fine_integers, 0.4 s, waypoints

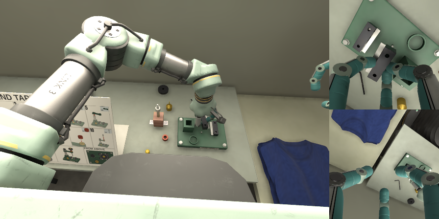R 360 -393 350, 0 0 -100, 0 100 0, 45, tips 0 -31 147, 26 15 146, -26 15 146. L 427 -136 88, 0 -15 -99, -91 40 -6, 13, tips 0 12 143, 22 -11 147, -6 2 143. Base. Head 3 56. Camera 97 0 647, 55 3 -83, 5 -100 0
35955,-39268,35022,-2,-31391,-21,4495,0,-3051,14668,2624,1545,14632,-2624,1545,14632,42745,-13578,8756,16658,-25611,1896,1293,0,1219,14300,2202,-1069,14670,-641,206,14339,0,0,0,525,9784

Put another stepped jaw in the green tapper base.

35992,-39223,34999,-5,-31402,-4,4546,0,-3075,14674,2651,1573,14642,-2650,1574,14641,42146,-13610,6556,13895,-27254,2271,0,0,432,13891,-41,199,13470,1157,-32,13434,10,-32,3,525,9782
